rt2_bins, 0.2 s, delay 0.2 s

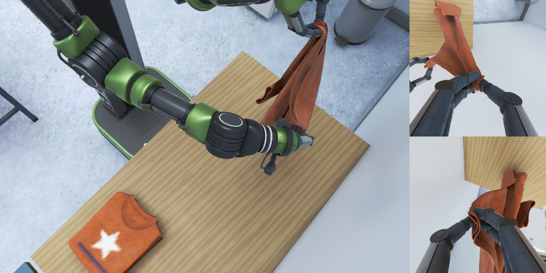R 732 25 353, 19 68 -71, -89 -19 -42, 0, tips 0 -8 145, 12 1 147, -12 3 146. L 622 143 558, 48 36 -80, 2 91 42, 0, tips 0 4 145, 12 -4 146, -12 -7 148. Base. Camera 749 -345 1102, -23 26 -94, 74 67 1

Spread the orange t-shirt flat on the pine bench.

0 135 117 145 111 123 133 255 128 128 128 128 128 128 128 128 128 123 128 126 126 126 118 255 128 128 128 128 128 128 128 128 128 128 128 128
